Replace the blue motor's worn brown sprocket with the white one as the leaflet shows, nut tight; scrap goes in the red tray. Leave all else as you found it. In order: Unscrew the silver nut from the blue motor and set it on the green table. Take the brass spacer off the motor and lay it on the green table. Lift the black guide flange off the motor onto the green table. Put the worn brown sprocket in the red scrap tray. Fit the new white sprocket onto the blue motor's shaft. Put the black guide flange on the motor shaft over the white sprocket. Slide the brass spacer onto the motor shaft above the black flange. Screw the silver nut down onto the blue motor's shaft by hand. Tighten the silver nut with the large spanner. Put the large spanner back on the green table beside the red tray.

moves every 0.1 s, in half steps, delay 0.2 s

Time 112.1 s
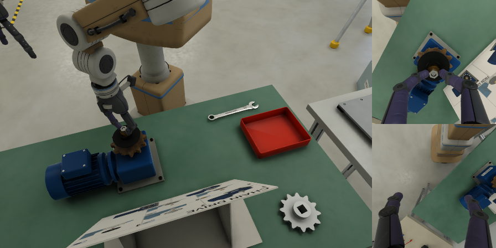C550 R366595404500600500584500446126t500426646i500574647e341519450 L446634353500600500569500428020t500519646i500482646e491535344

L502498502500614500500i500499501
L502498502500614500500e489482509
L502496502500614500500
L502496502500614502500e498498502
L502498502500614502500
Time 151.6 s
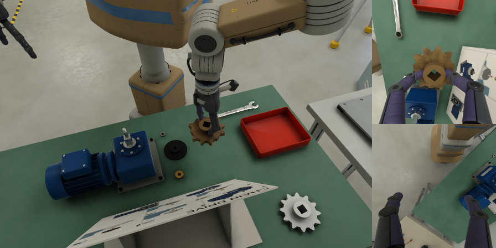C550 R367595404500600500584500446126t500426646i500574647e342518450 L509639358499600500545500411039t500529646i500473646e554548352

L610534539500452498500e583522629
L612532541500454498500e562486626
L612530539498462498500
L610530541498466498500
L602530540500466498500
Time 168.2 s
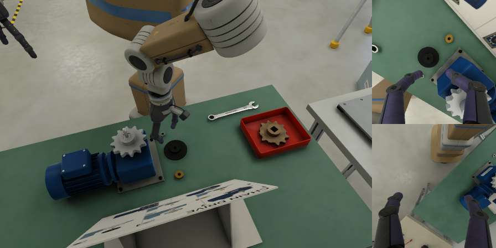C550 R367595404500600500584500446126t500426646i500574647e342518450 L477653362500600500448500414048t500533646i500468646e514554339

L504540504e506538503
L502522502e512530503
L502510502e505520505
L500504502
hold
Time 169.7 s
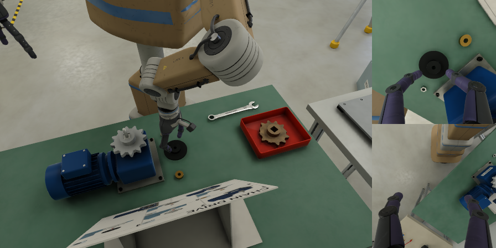C550 R367595404500600500584500446126t500426646i500574647e342518450 L479667363500600500450500413049t500533646i500467646e516565340

L500530504
L502522504
L502512502500500502500t500495500i500506500
Li500510500
L500500502t500495500
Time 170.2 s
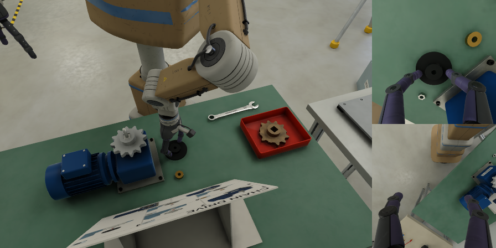C550 R367595404500600500584500446126t500426646i500574647e342518450 L479675364500600500451500413049t500533646i500467646e514571341

Lt500495500i500505500
Lt500495500i500504500
Lt500494499i500508498
Lt500482494i500526490
Lt500473488i500540480
L502498502t500475489i500537482
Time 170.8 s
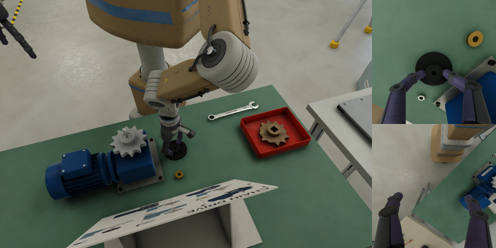C550 R367595404500600500584500446126t500426646i500574647e342518450 L478675364500600500451500413034t500526646i500475646e515571341

L502484502t500476490i500535484
L502462502t500480493i500529488
L500432502t500487496i500521493
L496406502t500491498i500514496
L492394499t500490497i500517495
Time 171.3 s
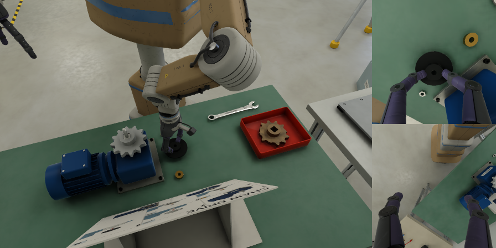C550 R367595404500600500584500446126t500426646i500574647e342518450 L478667364499600500451499413031t500524645i500477646e516566340

L486388498t500487496i500520493e493418493
L478390495t500485495i500521492e488416499
L469394492t500484495i500523492e481420504
L455400489t500483494i500525491e471422509
L439410485i500524491e456418515
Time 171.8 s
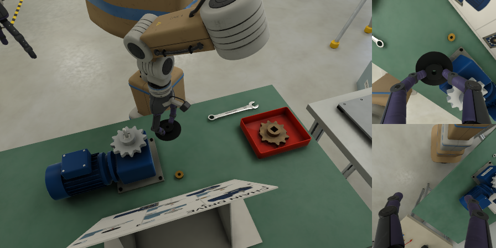C550 R367595404500600500584500446126t500426646i500574647e342518450 L475641362499600499451499413031t500525646i500477646e516549339

L420430478t500484495i500523492e438436517
L406452475t500485495i500522492e428462516
L408476475t500488496i500518494
L422496479t500493498i500511497
L453514488t500491497i500513496
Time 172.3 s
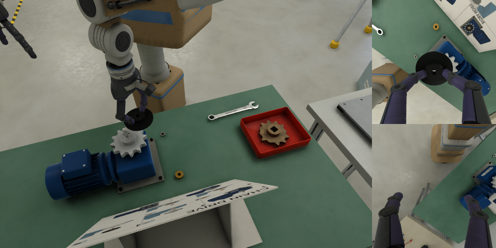C550 R367596404500600500584500446126t500426646i500574647e342518450 L454623356500600500451500413031t500525646i500477646e503531343

L482524496t500489497i500516495
L498520500t500490497i500514495
L504512502t500492498i500512497
L504504502t500494498i500510497
hold
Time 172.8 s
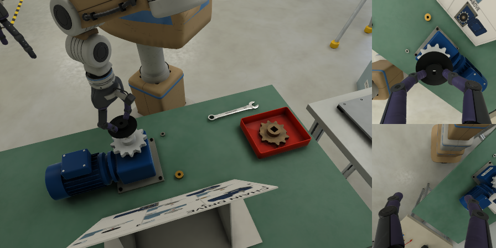C550 R367595404500600500584500446126t500426646i500574647e342518451 L445628354500600500451500413032t500525646i500477646e493534344

hold
L500500504t500493498
L500502504
L500504504t500492498i500511497
L502506504
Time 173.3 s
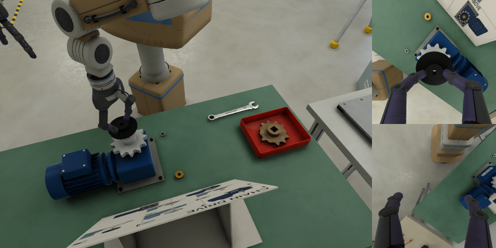C550 R366595404500600500584500446126t500426646i500574647e342518451 L445628354500600500451500413032t500526646i500477646e493535344

L502508502
L502508502
L502506502
L502504502500500500500
hold
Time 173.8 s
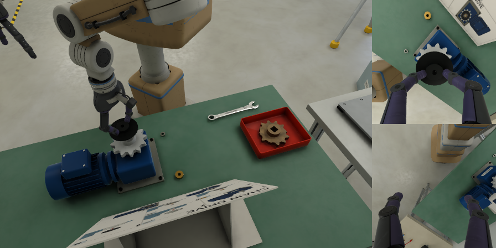C550 R366595404500600500584500446126t500426646i500574647e342518451 L445631354500600500451500413032t500526646i500477646e492537343

hold
hold
L502510502
L502522502
L502528502
L502526502
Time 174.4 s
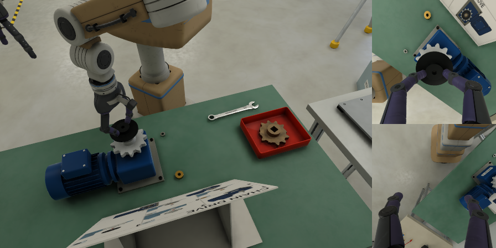C550 R366595404500600500584500446126t500426646i500574647e342518451 L445632354500600500451500413032t500526646i500477646e492538343

L502518502
L502510502
L502504502
hold
Li500512496
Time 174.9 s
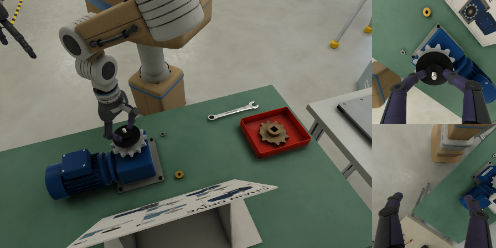C550 R366595404500600500584500446126t500426646i500574647e342518451 L445639354500600500451500413032t500526646i500477646e490542343

Li500511497
Lt500494499i500508498
L502498502500498500500t500498500i500503500
Lt500501500i500499500
Lt500503500i500497500
L502494502500502500500t500505500i500495500
L502482502t500507500i500491500
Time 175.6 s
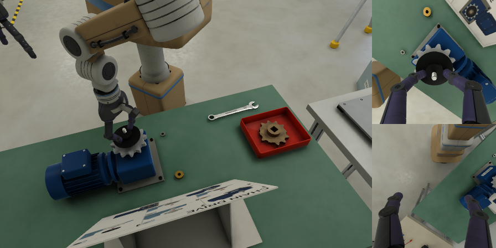C550 R366595404500600500584500446126t500426646i500574647e342518450 L445639354500600500452500412034t500527646i500476646e490542343

L504470502t500499500i500498500
L517472496
L536482488t500495500i500503500
L567496476e564492487
L597506463e590500487
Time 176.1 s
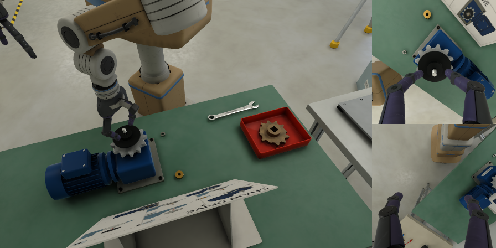C550 R366595404500600500584500446126t500426646i500574647e342518451 L446635354500600500451500413042t500530646i500471646e493540343

L610518459e598510491
L610532459
L591558464
L574584472e554568500
L550596484
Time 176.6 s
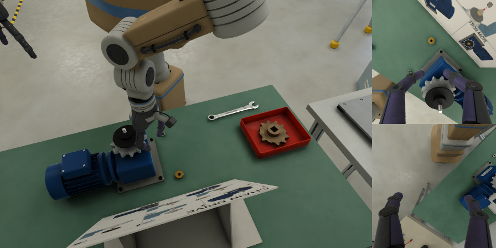C550 R367595404500600500584500446126t500426646i500574647e342518451 L471638343500600501451500413038t500527646i500473646e517541340

L527598491
L512578497
L504550502e500548504
Re498508496 L500530504e500534504
L500516504
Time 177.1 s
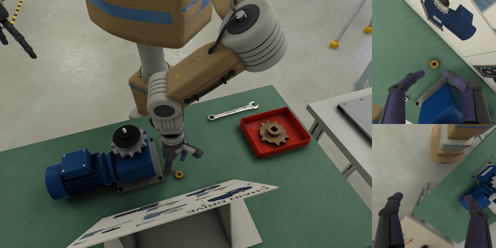C550 R367595404500600500584500446126t500426646i500574647e342518450 L483663338500600501451501413038t500527646i500473646e524557340

hold
L498498502
hold
hold
L500512504
L498526504
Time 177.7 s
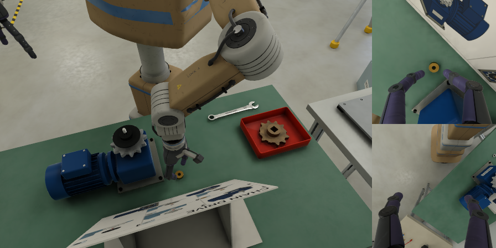C550 R367595404500600500584500446126t500426646i500574647e342519450 L483668338500600500451500413038t500527646i500473646e524562340

L498532504
L498530502
L500520502
L502510504t500495500i500505500
hold
